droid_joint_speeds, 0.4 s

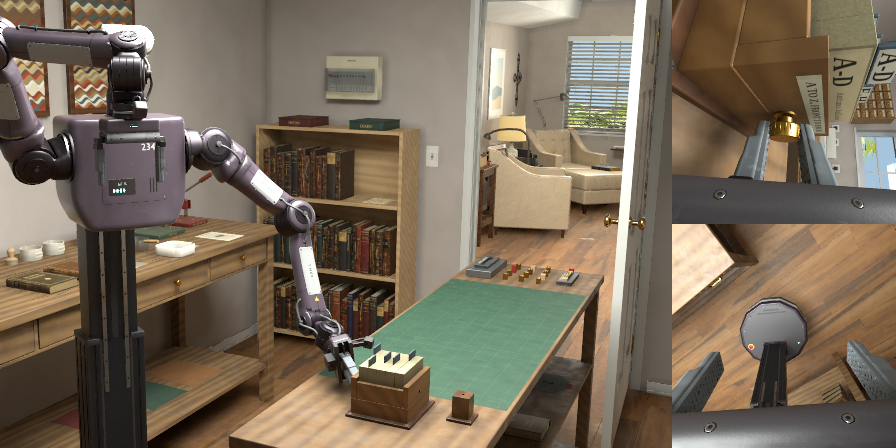R joints 156 21 -124 101 -77 57 157, 429 -112 1416, 0 0 -100, 0 -100 0, 110. L joints 18 51 -82 56 52 16 159, 521 391 908, 95 -25 -21, 15 -24 96, 24. Torso joints 927. Base. Camera 2050 -683 1650, -82 54 -19, 55 84 1

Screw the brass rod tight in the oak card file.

[0.00, -0.01, -0.01, -0.01, 0.00, 0.00, -0.01, 0.00, 0.59, 0.58, -0.24, 1.19, -1.30, -1.40, -1.27, 1.00, -0.001, 0.000, 0.000, 0.000]
